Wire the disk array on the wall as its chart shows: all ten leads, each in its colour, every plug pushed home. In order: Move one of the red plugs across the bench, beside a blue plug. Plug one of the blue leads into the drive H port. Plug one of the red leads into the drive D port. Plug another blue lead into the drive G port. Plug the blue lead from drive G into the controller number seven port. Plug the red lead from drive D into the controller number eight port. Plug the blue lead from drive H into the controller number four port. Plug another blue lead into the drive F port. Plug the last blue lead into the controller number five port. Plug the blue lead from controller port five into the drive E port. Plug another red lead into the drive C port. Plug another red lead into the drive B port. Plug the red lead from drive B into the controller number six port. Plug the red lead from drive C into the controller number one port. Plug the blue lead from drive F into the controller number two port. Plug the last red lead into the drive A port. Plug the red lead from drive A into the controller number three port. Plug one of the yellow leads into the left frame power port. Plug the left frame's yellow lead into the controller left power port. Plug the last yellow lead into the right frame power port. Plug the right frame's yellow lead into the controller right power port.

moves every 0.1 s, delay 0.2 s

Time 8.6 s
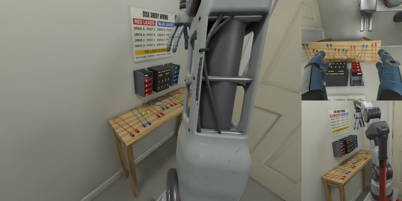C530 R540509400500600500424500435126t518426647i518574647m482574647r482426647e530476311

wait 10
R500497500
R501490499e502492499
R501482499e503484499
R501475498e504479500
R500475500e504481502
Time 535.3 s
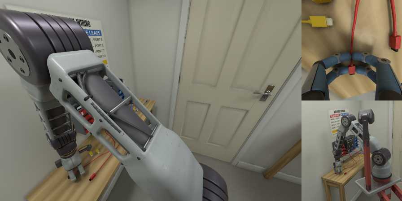C530 R408645323494600494571500429000t518492631i518507631m482516631r482485631e456502306

Rt500515488i500477481m500475484r500525483
Rt500516488i500475480m500474483r500527481
Rr500527480
R500500500r500528480
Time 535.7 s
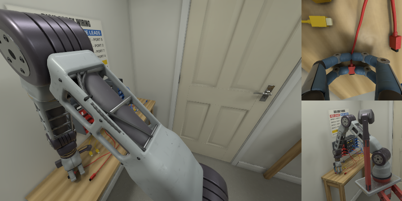C530 R408646323494600494571500429000t518493629i518506629m482513629r482485631e456502306

R500497500
R500492500
R500486500
R500484500
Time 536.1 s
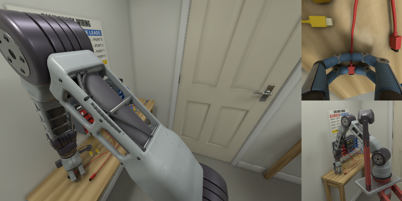C530 R408645323494600494571500429000t518493629i518505629m482513629r482485631e457501306

R500485500
R500489500
R500494500
hold
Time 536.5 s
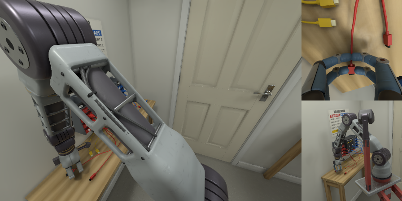C530 R408639323494600494571500429000t518493629i518505629m482513629r482485631e460498304

hold
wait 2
R504496500501501500500
R508490500501504499500
R516480501500507499500
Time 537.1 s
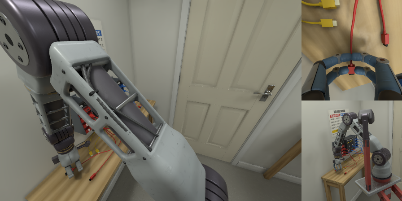C530 R408638323494600494571500429000t518493629i518505629m482513629r482485631e461497304

R524473503500510499500
R532467506501512500500
R536465509501513499500
R539464513500513499500
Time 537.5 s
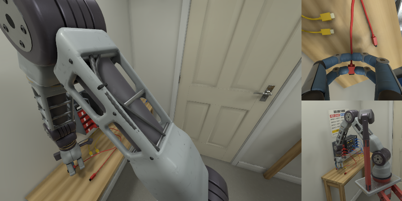C530 R416629324494600495562500422000t518493629i518505629m482513629r482485631e472488301

R539466515500512499500
R539467517500512499500
R539467518500511499500
R537468522499512500500
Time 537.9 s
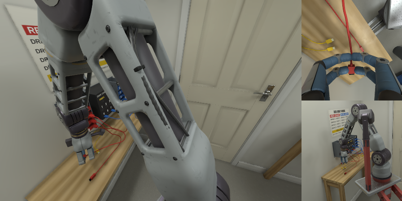C530 R432615329494600497547500412000t518493629i518505629m482513629r482485631e489479298

R533469526499513500500
R529471531499515499500
R526473535500516499500
R522476539499516500500
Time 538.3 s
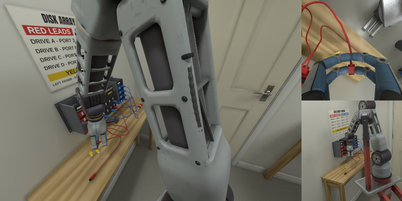C530 R447601339492600497530499405000t518493629i518505629m482513629r482485631e504474294

R518479541499516500500
R512487544499517500500
R506495545500516501500
R501503547500516501500
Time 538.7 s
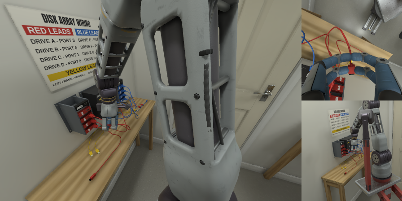C530 R455592355492600497507498400000t518493629i518505629m482513629r482485631e508474298

R496508548499516501500
R492514546499515500500
R489517542500513500500
R486522535501511501500
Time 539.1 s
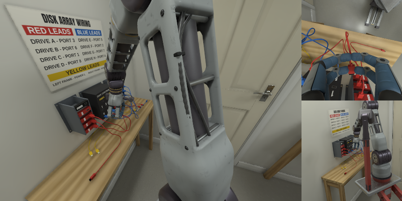C530 R455593375490599498484496401000t518493629i518505629m482513629r482485631e503479311

R484524530501509501500
R482523523501506500500
R482521518500504500500
R483516511
